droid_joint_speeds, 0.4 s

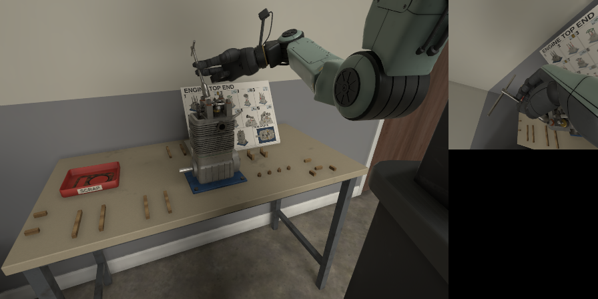R joints -12 6 98 68 -79 32, 479 343 1136, -51 85 -11, 82 45 -37, 3, tips 20 43 148, 31 65 150, 9 65 149, -14 52 68. Torso joints 830. Base. Camera -214 221 1218, 89 7 -45, 8 -100 -1

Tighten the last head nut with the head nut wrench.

[0.01, -0.02, -0.01, 0.01, 0.00, -0.04, 1.00, 0.000, 0.000, 0.000, 0.000, 0.000, 0.000, 0.000, 0.000, 0.000, 0.000, 0.000, 0.000, 0.000, 0.000, 0.000, 0.000]
